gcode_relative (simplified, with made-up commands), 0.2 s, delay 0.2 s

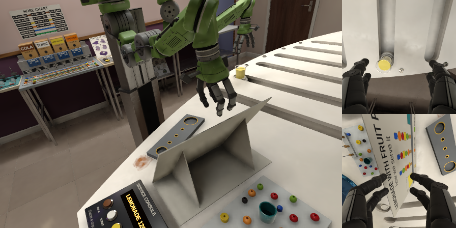R 648 -365 293, 10 10 -99, -87 48 -4, 50, tips 18 -33 147, 18 33 147, -18 33 147, -18 -33 147. L 448 442 231, 0 0 -100, -28 -96 0, 126, tips 18 74 147, 18 -74 147, -18 -74 147, -18 74 147. Base. Camera 874 -834 595, -56 64 -52, 79 59 -14

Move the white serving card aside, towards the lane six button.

T1 G91 G1 X9.8 Y-11.2 Z-0.2 A-0.4 B0.9 C1.8 S50.0
